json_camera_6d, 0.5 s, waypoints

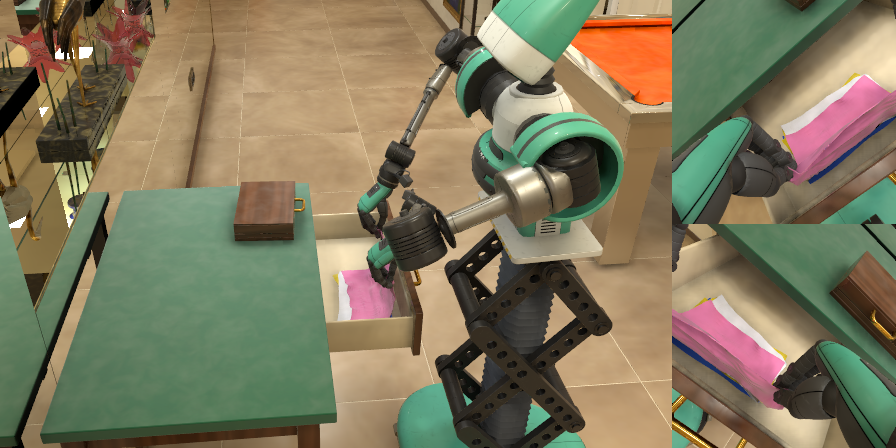R 116 21 1856, 24 83 50, -95 30 -5, 0, tips 15 46 124, 22 53 126, 5 49 126, -13 47 121, -27 49 110. L 130 130 1685, 23 78 57, 97 -19 -14, 0, tips 13 -46 123, 22 -51 126, 5 -50 127, -13 -47 121, -27 -49 109. Base. Camera 1806, 0 -85 -53
{"right": {"position": [0.116, 0.021, 1.856], "rotation": [0.190, 0.461, -0.867, -0.952, 0.301, -0.049], "gripper": 0.000, "thumb": [0.015, 0.046, 0.124], "index": [0.022, 0.053, 0.126], "middle": [0.005, 0.049, 0.126], "ring": [-0.013, 0.047, 0.121], "little": [-0.027, 0.049, 0.110]}, "left": {"position": [0.130, 0.130, 1.685], "rotation": [0.001, -0.590, 0.807, 0.972, -0.188, -0.139], "gripper": 0.000, "thumb": [0.013, -0.046, 0.123], "index": [0.022, -0.051, 0.126], "middle": [0.005, -0.050, 0.127], "ring": [-0.013, -0.047, 0.121], "little": [-0.027, -0.049, 0.109]}, "base": [0.000, 0.000, 0.000]}

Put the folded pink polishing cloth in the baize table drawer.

{"right": {"position": [0.127, 0.029, 1.862], "rotation": [0.191, 0.462, -0.866, -0.952, 0.303, -0.048], "gripper": 0.000, "thumb": [0.020, 0.080, 0.104], "index": [0.019, 0.028, 0.115], "middle": [0.005, 0.037, 0.119], "ring": [-0.012, 0.047, 0.121], "little": [-0.027, 0.050, 0.110]}, "left": {"position": [0.142, 0.138, 1.691], "rotation": [0.001, -0.591, 0.807, 0.972, -0.188, -0.139], "gripper": 0.000, "thumb": [0.020, -0.077, 0.104], "index": [0.018, -0.028, 0.114], "middle": [0.006, -0.037, 0.119], "ring": [-0.013, -0.047, 0.122], "little": [-0.028, -0.050, 0.109]}, "base": [0.000, 0.000, 0.000]}
